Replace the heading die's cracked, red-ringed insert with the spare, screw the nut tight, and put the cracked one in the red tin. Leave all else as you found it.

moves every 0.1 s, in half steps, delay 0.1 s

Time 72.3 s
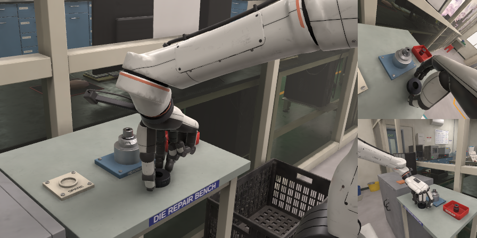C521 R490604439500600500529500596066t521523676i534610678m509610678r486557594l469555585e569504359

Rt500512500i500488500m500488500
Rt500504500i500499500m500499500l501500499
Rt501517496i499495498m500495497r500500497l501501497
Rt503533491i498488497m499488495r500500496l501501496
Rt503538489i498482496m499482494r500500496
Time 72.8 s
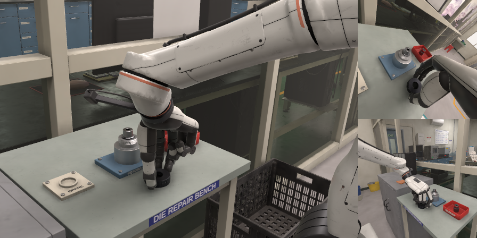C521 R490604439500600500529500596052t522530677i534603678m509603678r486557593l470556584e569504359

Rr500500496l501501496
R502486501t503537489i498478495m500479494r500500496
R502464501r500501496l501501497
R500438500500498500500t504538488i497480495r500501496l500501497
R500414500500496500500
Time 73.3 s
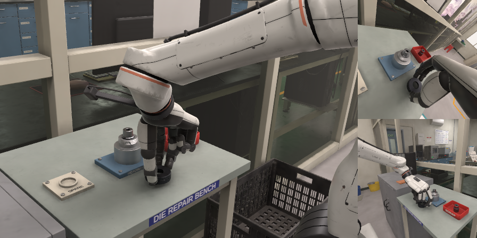C521 R490600439500600500529500596048t521532676i534601678m509602677r486558586l470557578e572505358

R495400507500496500500t504539488r500501496l500501497
R486400517498494499500
R467424536498494499500r499501497l500501497
R444460558500494500500
R432490572500494500500t504538489i498481496m500481494r499502498
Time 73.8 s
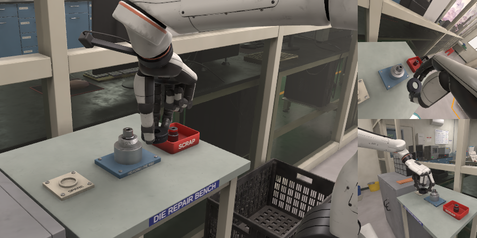C521 R486578443500600500525500597048t521532676i534602678m509602678r486559582l470559574e571505357

R434502569500496500500
R449510555502496501500
R466518537t504536489i497482496m499482494r500502499l500500499
R483524520
R493526507t504535490i497483496m500483494r500501499
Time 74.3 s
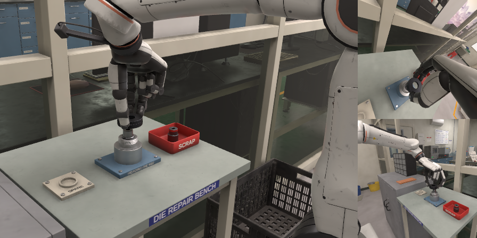C521 R471579458501600499521501598048t521532676i534602678m509602678r485560580l469559573e553504368

R500522500t504534490
R501510498
R503502500t503535490
hold
hold
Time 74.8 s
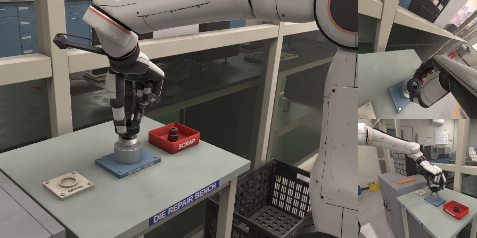C521 R470583459500600500521500598049t521532676i533602678m509602678r486561579l468559572e552504369

hold
R501498498
R502498497
R502502497
R501506498
R501508498
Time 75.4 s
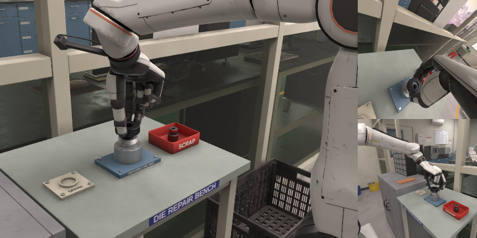C521 R470584459500600500521500598049t521532676i533602678m509602678r486561579l468559572e552504369

R501508498
R502508501
R502508501
R501506498
R501506498
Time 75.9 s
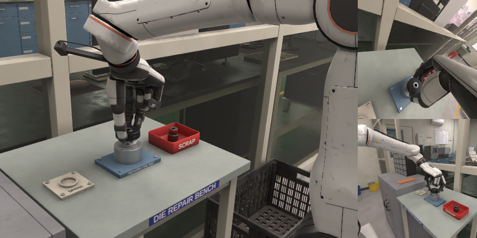C521 R470587459500600500521500598049t521532676i533602678m509602678r486561579l468559572e552504369

R501506498
hold
R500498500
hold
hold
hold
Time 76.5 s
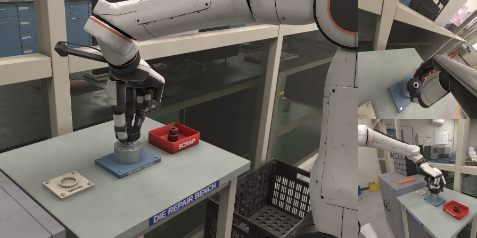C521 R470587459500600500521500598049t521532676i533602678m509602677r486561579l468559572e552504369

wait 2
R500498497500512500500
R500500497500528500500
R500500500500544500500
R500500500500554500500t505535490i498482496m499481494
R500500500498556499500
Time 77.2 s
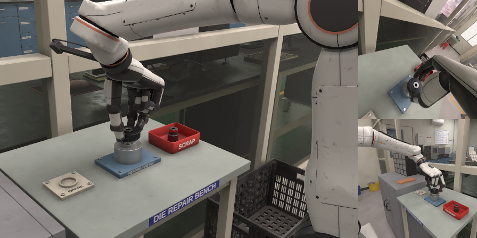C521 R470587459500600501549500587048t520532676i534602678m509602677r486561579l468559572e544505373

R500500500497558500500
R500502500497558500500
R500502500498558499500
R500502500498558499500
R502502501498558499500
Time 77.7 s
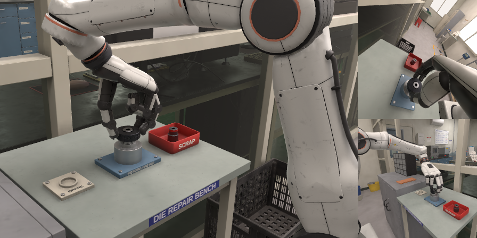C521 R470587459500600501587500549048t521532676i534602678m508602677r486561579l468559572e530510383

R503502500497558500500
R503504500497554500500m500483495
R503504500498534499500
hold
hold
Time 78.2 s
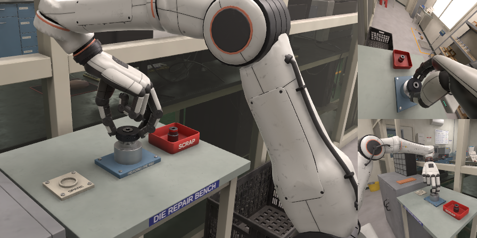C521 R470587459500600501599500514048t522532676i534602678m508602677r486561579l468559572e522515390

R504504501t502526493i498487497m500487496
R507504500t501509498i499496499m500496499
R509502501t500499500i500501500m500501500
R509502501i500502500m500502500
R512502501t501500500i500503500m500503500
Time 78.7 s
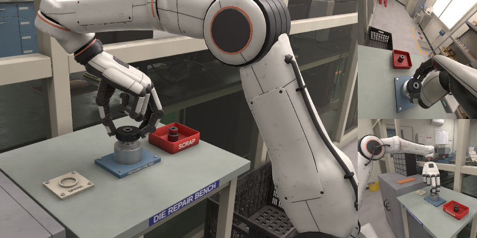C521 R470587459500600500599500515053t521528677i534602678m508602677r486561579l468559572e522515390

R514502500t501500500i500503500m500503500
R520500502t500497499i500506500m500506500r500499502l500499502
R524500507500500500500t499497499i500506500m500506500
R524500525500496500500m501505500r500497508l501497507
R521500539500490500500t500505500r500498505l501499504
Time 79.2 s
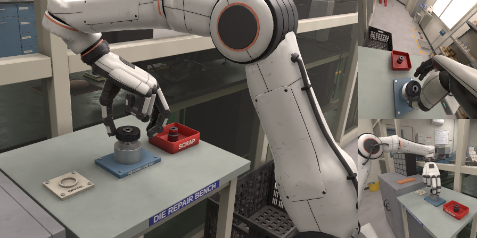C521 R474587460500600500599500515073t520515676i534609678m508609677r486560581l468558574e524514390

R528500544501486498500t502511500r500498509l502498508
R539500538501486498500t501515500r500499507
R548498519500488500500t498519500r500499507l501499506
R550500502500486500500t494519499r500500503
R543500481501484498500t490514499
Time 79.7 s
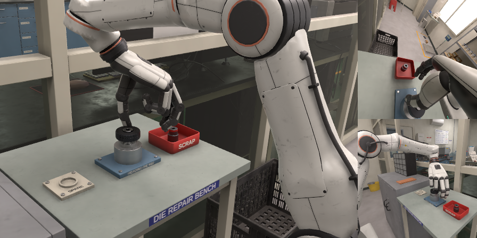C521 R483587470499600499596501527062t530527676i534610678m509610677r486557593l470556584e530511389

R532500469501484498500t487506499
R516498460501484498500t490499500
R501500457501486498500t493494501
R483500461500486500500t496491501
R472500468498486499500t498488501
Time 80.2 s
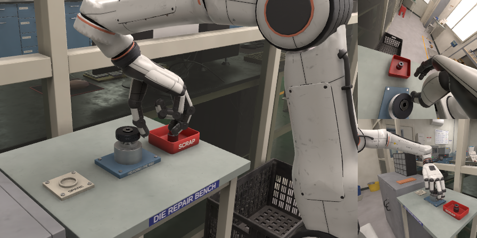C521 R486587460499600500592500540054t515535675i534610678m509610677r486557594l470556584e538507380

R460502481498486499500t502486502
R452502495500486500500t505486502
R454500516500486500500t509488502
R461500531500488500500t512494501
R473500545500488500500t512499500
